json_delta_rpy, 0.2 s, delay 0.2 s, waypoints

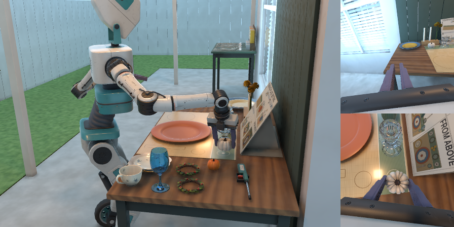R 480 -523 60, 24 28 -93, 76 -65 0, 69. L 326 482 180, 94 -22 -27, -23 -97 0, 16. Base. Camera -148 -1844 679, 26 92 -31, 96 -28 -3

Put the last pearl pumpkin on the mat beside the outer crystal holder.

{"right": {"position": {"x": 2.9, "y": 21.1, "z": -4.5}, "rotation": {"roll": 0.5, "pitch": 0.2, "yaw": 4.0}, "grip": 0.50}, "left": {"position": {"x": 0.1, "y": 0.4, "z": 0.0}, "rotation": {"roll": -0.3, "pitch": 0.0, "yaw": -0.5}}, "base": {"forward": 0.1, "left": -0.1, "turn_left": 0.0}}
